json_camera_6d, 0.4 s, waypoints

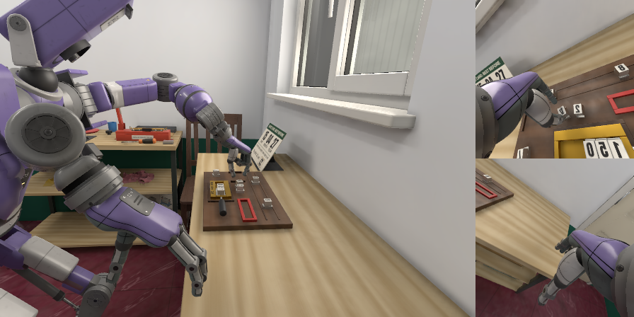R -115 164 359, -4 96 28, 100 3 7, 96, tips 15 -12 123, 21 106 124, 4 106 125, -13 107 122. L 6 50 887, -4 96 28, -91 8 -41, 15, tips 15 -26 125, 15 -68 126, 7 -43 74, -10 -40 66. Camera 372, 4 -96 -28
{"right": {"position": [-0.115, 0.164, 0.359], "rotation": [-0.057, -0.285, 0.957, 0.997, 0.025, 0.067], "gripper": 0.096, "thumb": [0.015, -0.012, 0.123], "index": [0.021, 0.106, 0.124], "middle": [0.004, 0.106, 0.125], "ring": [-0.013, 0.107, 0.122]}, "left": {"position": [0.006, 0.050, 0.887], "rotation": [0.419, 0.270, -0.867, -0.907, 0.078, -0.414], "gripper": 0.015, "thumb": [0.015, -0.026, 0.125], "index": [0.015, -0.068, 0.126], "middle": [0.007, -0.043, 0.074], "ring": [-0.010, -0.040, 0.066]}}

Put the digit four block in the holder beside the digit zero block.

{"right": {"position": [-0.115, 0.165, 0.360], "rotation": [-0.057, -0.285, 0.957, 0.997, 0.026, 0.067], "gripper": 0.096, "thumb": [0.015, -0.012, 0.123], "index": [0.021, 0.106, 0.124], "middle": [0.004, 0.106, 0.125], "ring": [-0.013, 0.107, 0.122]}, "left": {"position": [0.007, 0.072, 0.893], "rotation": [0.418, 0.272, -0.866, -0.907, 0.080, -0.413], "gripper": 0.015, "thumb": [0.015, -0.028, 0.125], "index": [0.015, -0.067, 0.125], "middle": [0.007, -0.043, 0.074], "ring": [-0.010, -0.040, 0.065]}}
